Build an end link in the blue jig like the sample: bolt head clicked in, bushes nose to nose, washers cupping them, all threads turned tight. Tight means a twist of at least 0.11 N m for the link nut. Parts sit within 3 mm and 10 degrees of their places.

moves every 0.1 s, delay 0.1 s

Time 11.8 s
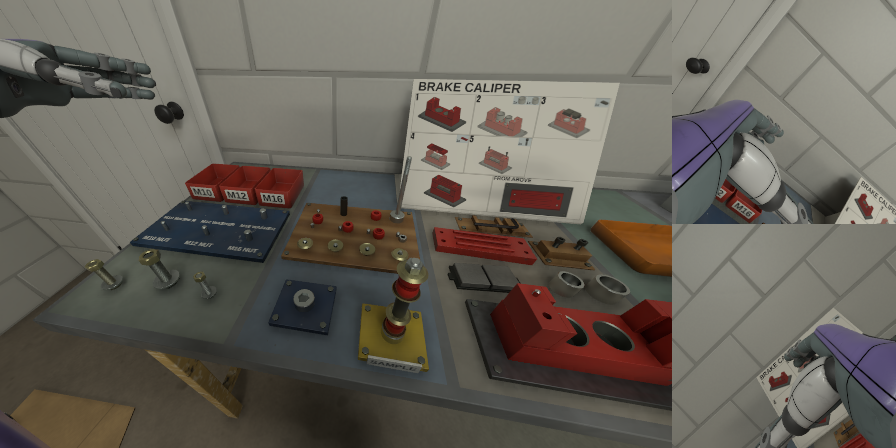C539 R582509290426509567564479574096t515488623i521606624m504606625r487607622e597584221 L436507336592521533533504406096t515512623i521394624m504394625r487393622e385563261

hold
R500498500e502497496 L500498500
R500494500e506491487 L500494499e501495501
R500488499e508483482 L500488499e501490502
R500482499e508477482 L500482499e501485502
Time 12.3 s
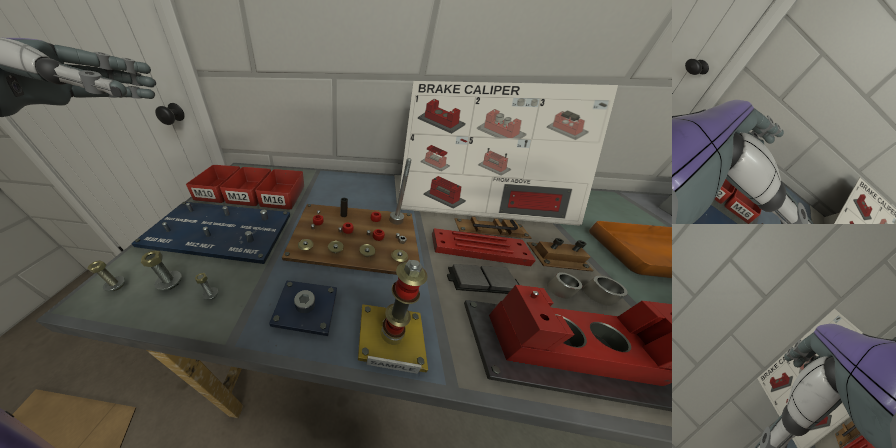C539 R582509290426510567564479574096t515488623i521606624m504606625r487607622e599583219 L437507336592521533533504406096t515512623i521394624m504394625r487393622e385564261

R500477499e508472484 L499477500e500480502
R500473500501500500500e510468485 L499473500501500500500e499475503
R500474500e509470488 L500474500e499476503
R500477499e506473491 L500477500e499478502
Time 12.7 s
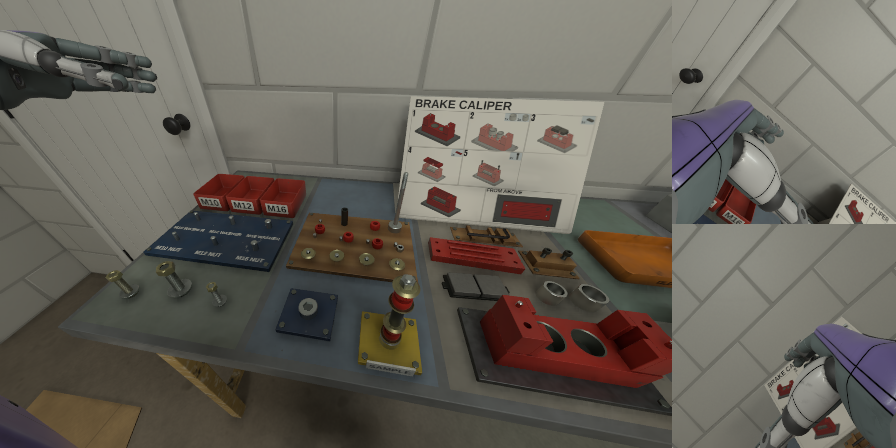C539 R583507292426509567564478574096t515488623i521606624m504606625r487607622e603580213 L437505338592521533533505406096t515512623i521394624m504394625r487393622e386564264

R500481500e502478493 L500481500e500481501
R500480500e502477494 L500480500e500481501
R500478500e503476494 L500479500e500480501
R500480500e502476493 L500480499e500480500
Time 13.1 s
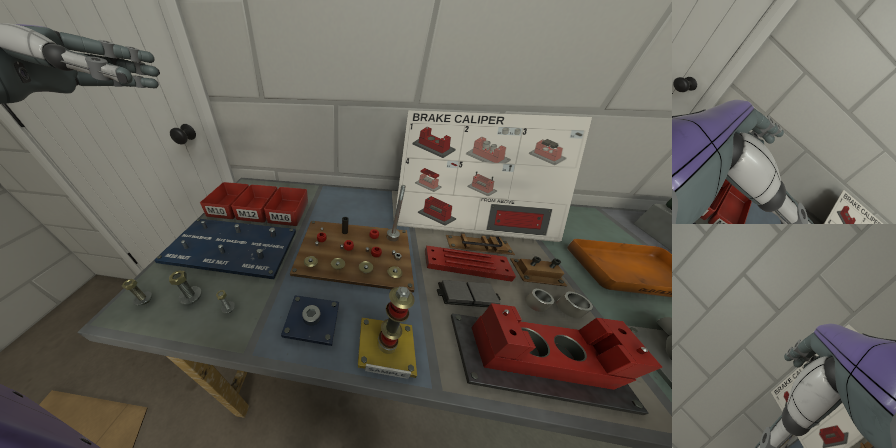C539 R584505293426509567564478574096t515488623i521606624m504606625r487607622e606578212 L438504339592520533533505406096t515512623i521394624m504394625r487393622e386563267

R500480500e501477493 L500480499e501481500
R500478499e501475493 L500478500e501479500
R500479499e500476493 L500479500e501479499
R500479500e500475493 L500478500e501479499
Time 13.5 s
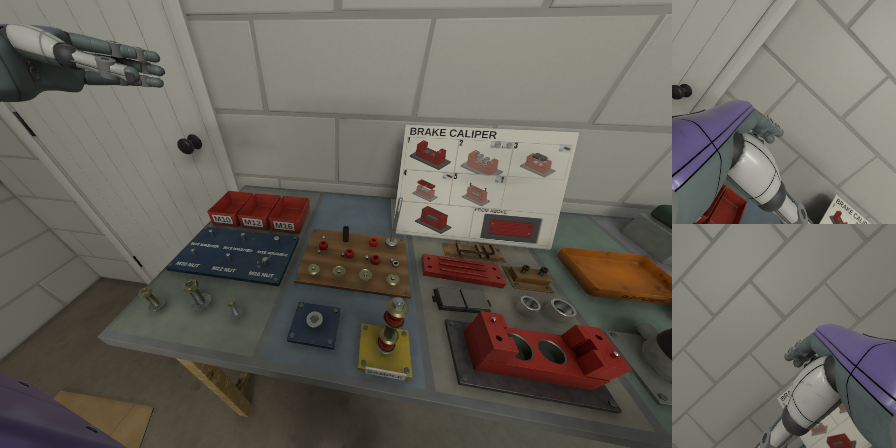C539 R585506296426509567564478574096t515488623i521606624m504606625r487607622e608575211 L439504342592520533533505406096t515512623i521394624m504394625r487393622e387563269

R500478500e500474492 L500478500e501479499
R500479500e500474491 L500479500e501479498
R500478500e500473490 L500479500e501478498
R500481501e499474489 L500481500e501480497
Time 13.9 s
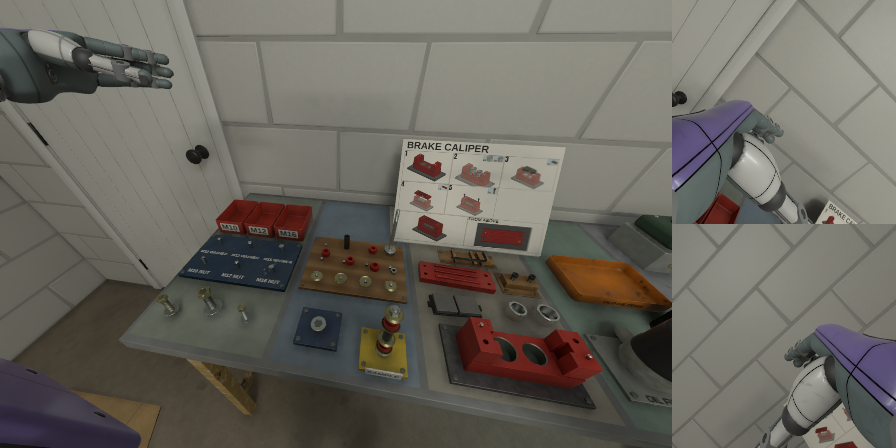C539 R586507299426509567564478574096t515488623i521606624m504606625r487607622e609576211 L440505345592520533533505406096t515512623i521394624m504394625r487393622e389565272

R501486501e497477488 L500486501e503483496
R501492501e497482488 L500491502e503488497
R500499502499500500500e500490490 L500499503499500500500e502495499
R500502502 Le501499500
